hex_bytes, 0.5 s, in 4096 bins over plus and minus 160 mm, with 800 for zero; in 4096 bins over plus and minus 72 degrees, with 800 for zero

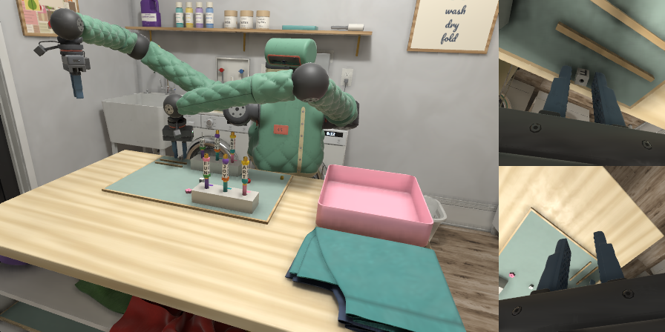R -552 173 1052, 0 100 0, -60 0 80, 28. L -264 430 1214, 1 98 17, -100 0 3, 25. Camera 1322, 1 36 93, 100 -3 0

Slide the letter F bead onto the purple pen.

804800804800800800BF080C808858800800800C6B
